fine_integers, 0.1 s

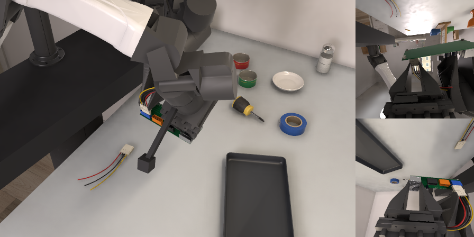R 427 -42 138, -9 59 -80, -99 -3 10, 25. L 331 -49 168, -1 -97 -24, 100 0 -1, 20. Camera 754 -518 700, -44 59 -67, 80 60 0
42685,-4166,13776,-18887,19022,7178,2506,33129,-4891,16833,13877,13926,-10935,1976

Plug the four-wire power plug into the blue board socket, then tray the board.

42648,-4190,13730,-18879,19029,7205,1506,32998,-4886,16823,13724,14133,-11104,976
